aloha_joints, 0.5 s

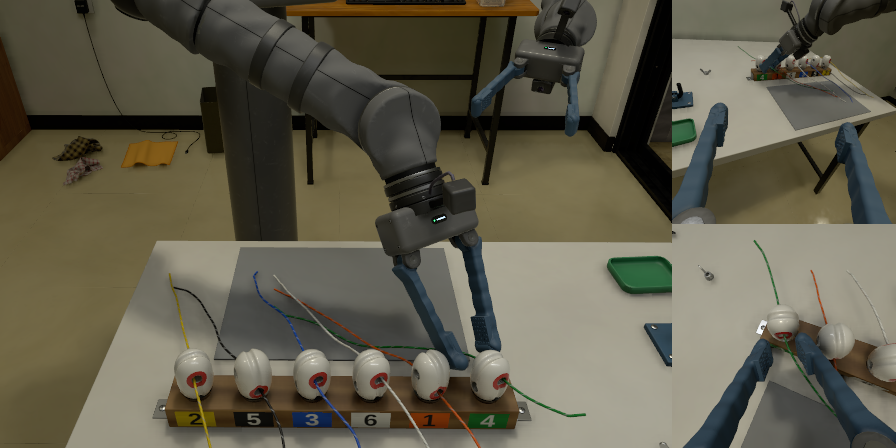R joints 83 -7 -116 47 76 -48 -104, 760 100 63, 62 15 -77, 23 -97 0, 28. L joints 112 101 -146 119 0 24 -132, 444 334 161, 68 -68 -27, -71 -71 0, 124. Camera 1130 -154 520, -79 23 -57, 28 96 0
[1.962, 1.765, -2.556, 2.082, 0.000, 0.425, -2.303, 1.00, 1.447, -0.130, -2.028, 0.814, 1.333, -0.833, -1.810, 0.23]

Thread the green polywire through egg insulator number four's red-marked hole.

[1.963, 1.765, -2.557, 2.082, 0.000, 0.425, -2.304, 1.00, 1.461, -0.007, -2.061, 1.012, 1.160, -0.685, -1.823, 0.23]
